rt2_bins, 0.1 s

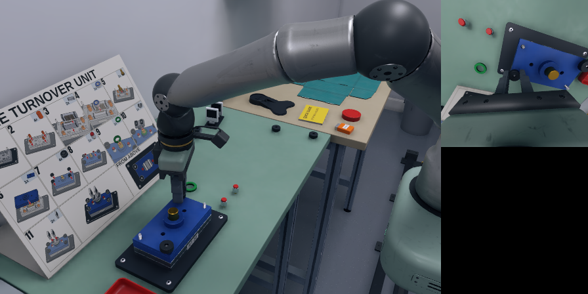R 540 268 927, 0 0 -100, -35 94 0, 22. Base. Camera 157 808 1467, 39 -74 -54, -88 -48 1

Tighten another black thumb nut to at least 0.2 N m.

0 128 128 128 128 128 128 254 128 128 128
